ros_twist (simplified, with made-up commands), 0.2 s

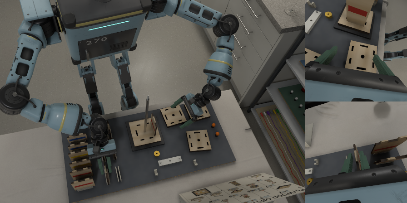R 596 -178 116, 68 -9 -73, -12 -99 1, 22. L 442 233 64, -3 -70 -71, -100 4 0, 110. Base. Camera 984 -207 1250, -47 25 -84, 38 92 7

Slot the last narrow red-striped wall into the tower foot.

right_twist: {linear: {x: -0.004, y: -0.002, z: -0.013}, angular: {x: 0.00, y: 0.00, z: 0.00}}
right_gripper: {position: 0.022}
left_twist: {linear: {x: 0.000, y: 0.000, z: 0.000}, angular: {x: 0.00, y: 0.00, z: 0.00}}
left_gripper: {position: 0.110}
cmd_vel: {linear: {x: 0.000, y: 0.000}, angular: {z: 0.00}}
